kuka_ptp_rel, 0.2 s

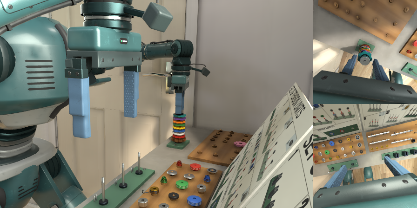R joints 89 43 -62 116 -78 115 -105, 379 -174 235, 0 0 -100, 0 -100 0, 110. L joints 70 98 -64 130 96 -93 -137, 292 394 135, 0 0 -100, 19 -98 0, 48. Torso joints 324. Base. Camera 589 -485 326, -40 90 -19, 91 41 2

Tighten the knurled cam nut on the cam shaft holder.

L: PTP_REL {A1 0.19, A2 -0.02, A3 0.26, A4 -0.03, A5 0.26, A6 -0.37, A7 0.02}
